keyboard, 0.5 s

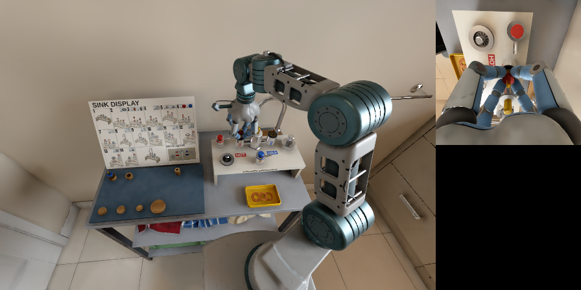R 89 526 505, 0 100 1, 63 -1 78, 18, tips 0 -19 156, 19 0 157, 0 19 157, -18 0 157. Base. Head -5 50. Camera 722, 0 77 64, 100 0 0

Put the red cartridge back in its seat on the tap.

> e58 x15
